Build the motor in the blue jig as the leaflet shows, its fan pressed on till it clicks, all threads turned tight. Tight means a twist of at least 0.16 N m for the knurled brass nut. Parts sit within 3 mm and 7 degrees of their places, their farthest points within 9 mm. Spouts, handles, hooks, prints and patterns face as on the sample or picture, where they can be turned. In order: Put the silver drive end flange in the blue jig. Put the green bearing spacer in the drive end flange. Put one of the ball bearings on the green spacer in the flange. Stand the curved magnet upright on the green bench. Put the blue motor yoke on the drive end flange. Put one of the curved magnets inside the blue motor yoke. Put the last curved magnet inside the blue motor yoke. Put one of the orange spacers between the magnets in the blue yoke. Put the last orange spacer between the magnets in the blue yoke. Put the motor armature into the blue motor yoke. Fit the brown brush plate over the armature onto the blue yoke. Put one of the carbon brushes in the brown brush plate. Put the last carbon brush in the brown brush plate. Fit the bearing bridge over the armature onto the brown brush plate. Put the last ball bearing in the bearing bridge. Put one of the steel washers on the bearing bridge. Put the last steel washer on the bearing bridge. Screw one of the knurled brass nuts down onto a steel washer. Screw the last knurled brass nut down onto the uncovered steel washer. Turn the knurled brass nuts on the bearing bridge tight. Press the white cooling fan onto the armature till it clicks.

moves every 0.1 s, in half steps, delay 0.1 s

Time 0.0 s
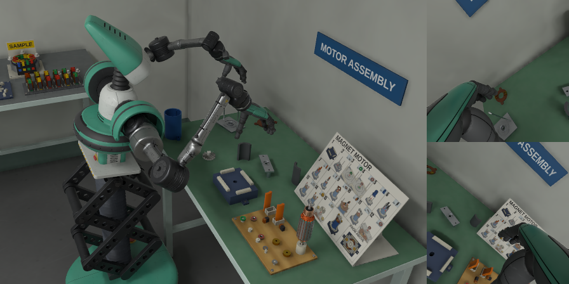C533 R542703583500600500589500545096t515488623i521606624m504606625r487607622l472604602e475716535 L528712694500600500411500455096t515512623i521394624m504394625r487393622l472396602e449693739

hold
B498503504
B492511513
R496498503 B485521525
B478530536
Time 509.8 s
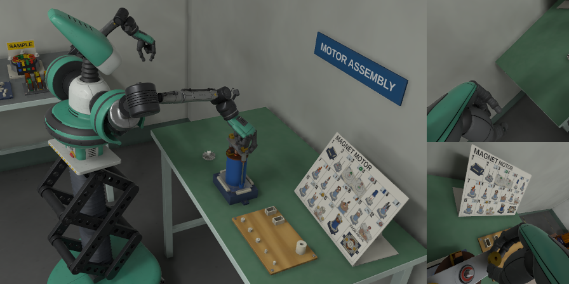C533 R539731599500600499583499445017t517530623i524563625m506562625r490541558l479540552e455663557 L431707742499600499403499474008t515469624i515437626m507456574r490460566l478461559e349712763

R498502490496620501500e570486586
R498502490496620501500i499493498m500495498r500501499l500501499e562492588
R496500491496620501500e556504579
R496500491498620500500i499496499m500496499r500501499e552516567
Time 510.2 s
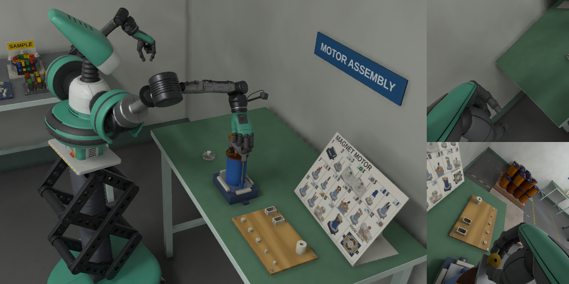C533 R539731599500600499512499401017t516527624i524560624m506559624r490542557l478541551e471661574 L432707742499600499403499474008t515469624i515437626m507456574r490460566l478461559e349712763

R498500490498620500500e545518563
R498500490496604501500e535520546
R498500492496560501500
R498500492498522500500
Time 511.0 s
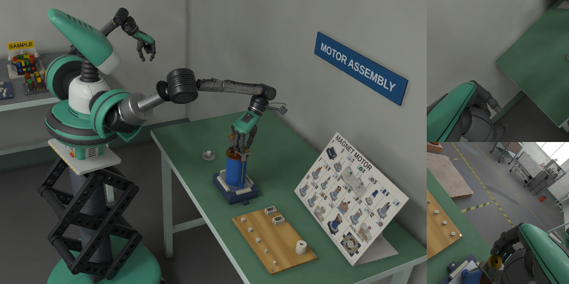C533 R539731600500600498428499431018t512527624i523559624m507561625r490543556l478542551e481665587 L432707742499600499403499474008t515469624i515437626m507456574r490460566l478461559e349712763

Rt499499499i501500500m500501500
Rt500499499i501502500
Rt501500500i500503500m500502500
Rt501500500i500503500m500503500
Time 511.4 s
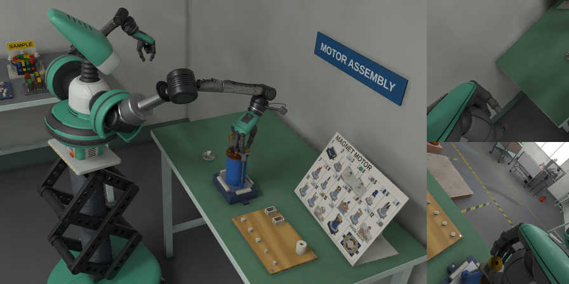C533 R538731599500600498428499431022t510523624i523559624m507561625r490543556l478542551e481665587 L432707742499600499403499474008t515469624i515437626m507456574r490460566l478461559e349712763

R498500500500492500500t501500500i500503500m500503500
R498498502502468498500t502500500
R499498506502440498500
R499498504502414500500
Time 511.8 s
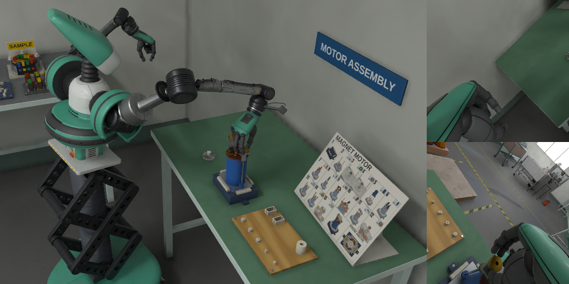C533 R538731599501600498435499424027t511522624i523563624m507565625r490543556l478542551e480664586 L432707742499600499403499474008t515469624i515437626m507456574r490460566l478461559e349712763

R498500502500398500500t501502500i500503501m500504500r500499502l500500502
R498500500500392500500t502504500i500504501r500498506l500499504
R498500502500392500500m500502500r500499504l501497504e455508417
R498500502500392500500r500499503l501498505
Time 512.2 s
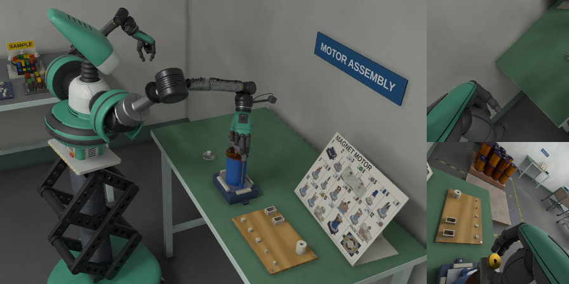C533 R538731599501600499500499400028t513523624i524566625m507568625r490542558l478541553e472661576 L431707742499600499403499474008t515469624i515437626m507456574r490460566l478461559e349712763

R499500504500390500500t501501500i500501500r500498503l500500503
R499500504500390500500t501500501r500498503l500500503e435524419
R499500504500392500500r500499503
R498498502500392500500
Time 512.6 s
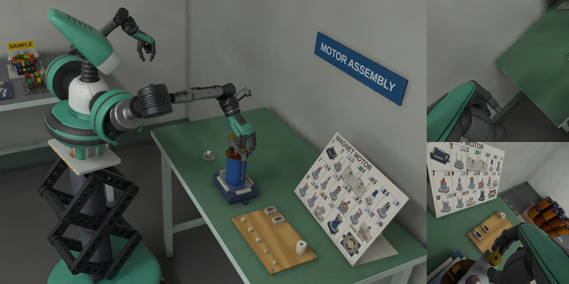C533 R538731599501600499573498431027t514525624i524568625m507568625r490539563l478540558e460666558 L432707742499600499403499474008t515469624i515437626m507456574r490460566l478461559e349712763

R500498502500394500500l501500501
R500498500500398498500r500501501
R500496502500404498500r500501501
R500496502500408500500r500501501e488544472
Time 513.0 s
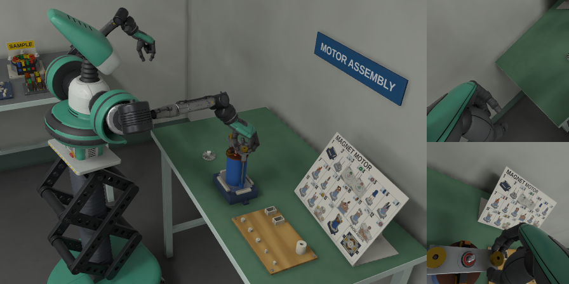C533 R538732599501600498600499502028t514525625i524568625m507568625r490539565l479539559e448674545 L431707742499600499403499474008t515469624i515437626m507456574r490460566l478461559e349712763

R502496500500410500500
R502498500500410498500
R502498500500404498500
R502498498498396500500
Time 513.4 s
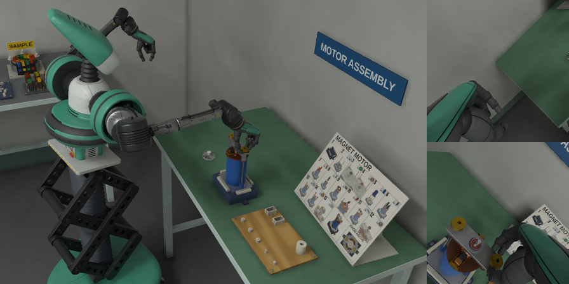C533 R538732599501600498577500564027t514525625i524568625m507568625r490540566l479539560e449686540 L431707742499600499403499474008t515469624i515437626m507456574r490460566l478461559e349712763

R502498498498392500500
R500500500498390500500
R500500500498390500500
R500500500498408500500
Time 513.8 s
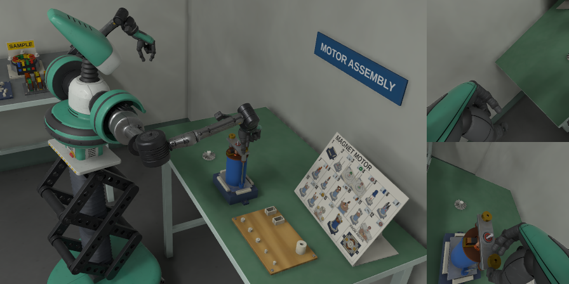C533 R538732599502600499510501600028t515525625i524568625m507568625r490540566l479539560e464699544 L432707742499600499403499474008t515469624i515437626m507456574r490460566l478461559e349712763

R500500498498450500500t500501499
R500500498498484500500
Rt500502499
hold
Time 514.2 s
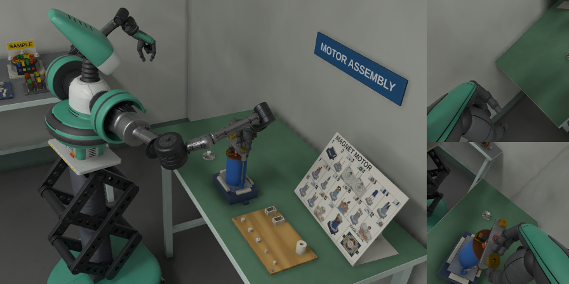C533 R538732599502600499467501595028t515525624i524568625m507568625r490540566l479539560e475705551 L432707742499600499403499474008t515469624i515437626m507456574r490460566l478461559e349712763

hold
R502500498498502502500t500499500i500499500m500498500
R501500496498512502500i500496500m500495500
R501500496498552502500
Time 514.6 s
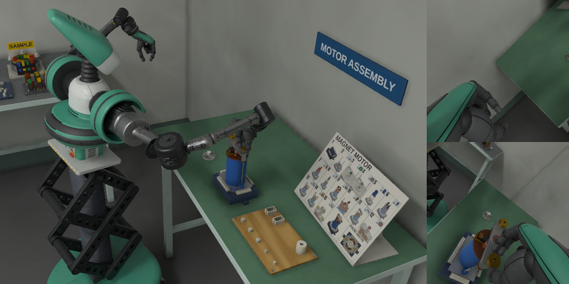C533 R538732599501600499468501595027t515525624i524568625m507567625r490540566l479539560e475705552 L432707742499600499403499474008t515469624i515437626m507456574r490460566l478461559e349712763

R500500498498594500500i500496500m500495500
R496500499500614498500i500496500m500495500
R496500499502616498500i500501500m500495500
R498502498502612500500t501503500i500499500m499498499
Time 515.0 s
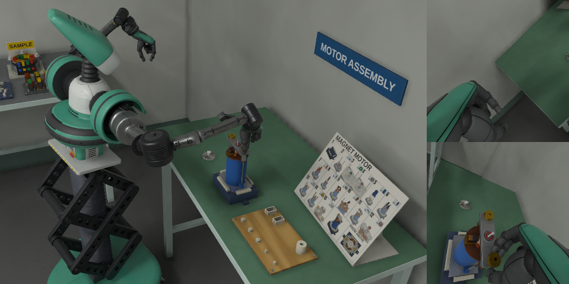C533 R539732598500600497525503597023t515524624i524563625m507562626r490540566l479539560e461696543 L432707742499600499403499474008t515469624i515437626m507456574r490460566l478461559e349712763

R500502498500606500500t501508499i499497499m499495497r500500498l500500498
R500504498500602498500t501514497i499493498m499492496r500500497l500500497
R497502496500598498500t501514496i499493497m500491496r500500497e470422524
R497502496500596498500t501515496i499492498m500490497r500500497l501500497
